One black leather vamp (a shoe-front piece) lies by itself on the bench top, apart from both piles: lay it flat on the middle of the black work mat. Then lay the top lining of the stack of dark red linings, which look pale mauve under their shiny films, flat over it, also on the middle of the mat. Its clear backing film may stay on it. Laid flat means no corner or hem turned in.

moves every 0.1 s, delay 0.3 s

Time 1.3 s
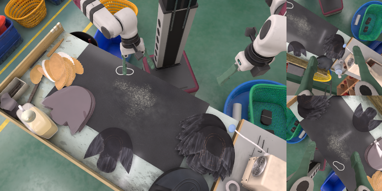C568 R496685353524590464403521487100e439621410 L573648325500600500597500524100e601611375

R513457450490521459500
R494452443485524462500
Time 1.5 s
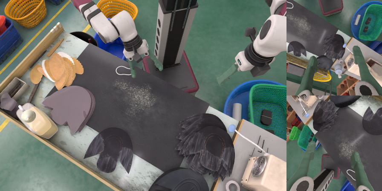C568 R505680347544580459412547497100e439626411 L573648325500600500597500524100e601611375

R474452440480527468500
R457459443476528477500
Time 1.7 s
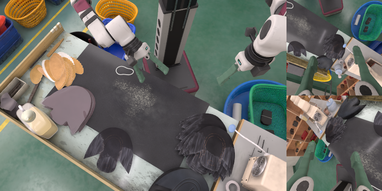C568 R510672338559561448430572505100e440632413 L573648325500600500597500524100e601611375

R450470453476527490500
R451481464480525501500
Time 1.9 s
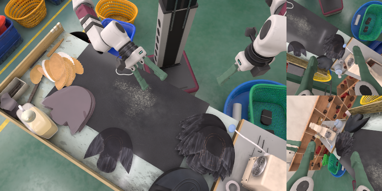C568 R507661325562538431453588506100e442639414 L573648325500600500597500524100e601611375

R455489473484523508500
R458496479488523513500e515522497
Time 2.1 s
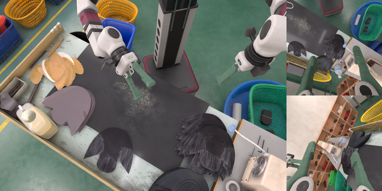C568 R497653313550516415466594498100e445646415 L573648325500600500597500524100e601611375

R462502484492521516500e516521496
R464509487497520517500
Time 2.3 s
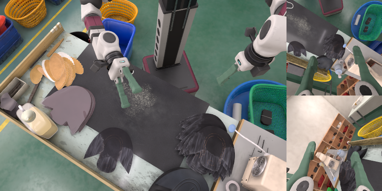C568 R486650306534506406462592492100e448652414 L573648325500600500597500524100e601611375

R467514490502519518500
R470520492506517519500
